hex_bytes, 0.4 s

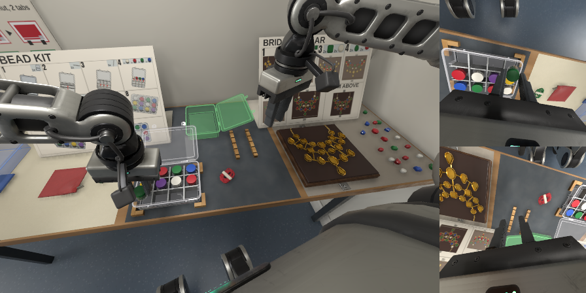R 135 256 317, 0 100 0, -82 0 -57, 26. L -187 350 176, -16 99 -2, -98 -16 -14, 27. Base. Head -23 49. Camera 429, 0 75 66, 100 0 0

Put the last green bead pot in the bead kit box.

800800800800800800C3D8007ED8F0800800800CDD800800800800800
